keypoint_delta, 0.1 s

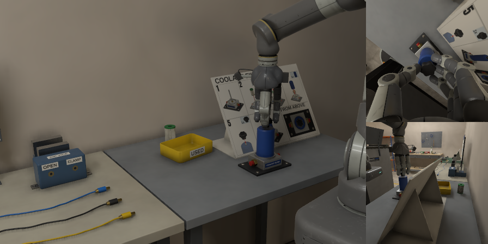R 256 437 1335, 0 100 1, 27 -1 96, 33, tips 0 -26 175, 30 18 176, 0 30 179, -30 18 176. Camera 607, -1 31 95, 100 3 0

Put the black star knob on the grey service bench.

R501500502522500513481500487t500511497i500499500m500486497r500499500
